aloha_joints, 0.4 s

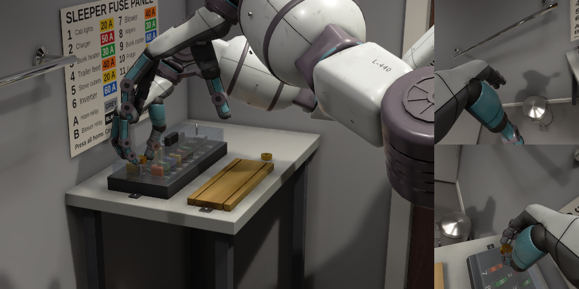R joints 37 18 2 80 33 -78 -26, 779 -340 906, -1 1 -100, 92 38 0, 16, tips 15 40 152, 34 75 154, 8 77 154. L joints 68 28 -61 109 34 -95 62, 680 5 1100, 0 0 -100, -100 0 0, 119, tips 21 13 152, 30 -130 154, 6 -130 154. Torso joints 568. Base. Camera 626 1117 1408, 0 -95 -31, -100 1 -1
[1.181, 0.490, -1.068, 1.899, 0.599, -1.658, 1.091, 1.00, 0.021, 0.013, 0.152, 0.030, -0.130, 0.154, 0.006, -0.130, 0.154, 0.640, 0.315, 0.027, 1.401, 0.569, -1.364, -0.448, 0.13, 0.015, 0.040, 0.152, 0.034, 0.075, 0.154, 0.008, 0.077, 0.154, 0.568, 0.000, 0.000, 0.000]

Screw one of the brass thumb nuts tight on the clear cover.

[1.180, 0.489, -1.069, 1.897, 0.598, -1.657, 1.090, 1.00, 0.021, 0.013, 0.152, 0.030, -0.130, 0.154, 0.006, -0.130, 0.154, 0.601, 0.255, 0.052, 1.477, 0.337, -1.334, -0.174, 0.00, 0.027, 0.069, 0.142, 0.031, 0.063, 0.149, 0.008, 0.062, 0.148, 0.568, 0.000, 0.000, -0.001]
